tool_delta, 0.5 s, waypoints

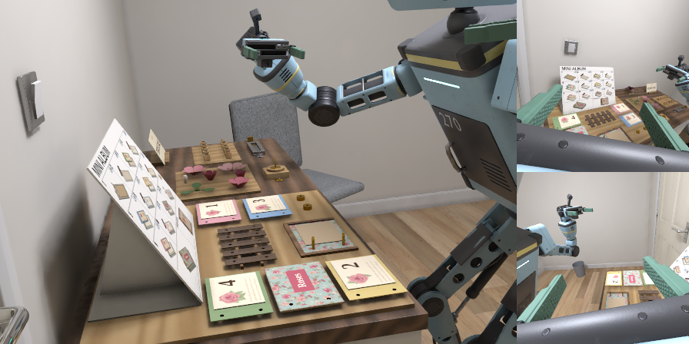R 41 99 1290, 30 9 -95, -95 -9 -31, 110. L 310 50 774, -91 8 40, 40 1 92, 110. Base. Camera 482, -2 29 96, 100 7 0

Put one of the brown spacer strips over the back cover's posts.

R500501500 L500500501 B526581479
